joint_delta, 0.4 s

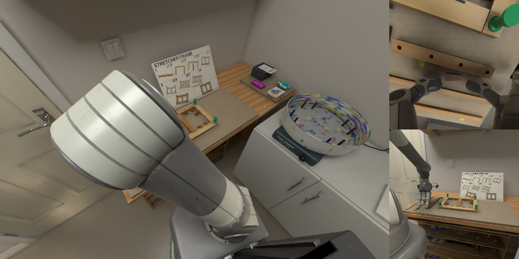R joints -75 24 -53 121 11 56 142, 441 210 37, -1 -1 -100, -87 -50 2, 48, tips 0 -37 158, 30 125 156, 0 34 160, -30 125 157. Torso joints 707. Camera 11 130 690, 59 -22 -78, -35 -94 0

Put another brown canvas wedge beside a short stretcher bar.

R515516515508528477489500t500500500i500500500m500500500r500500500
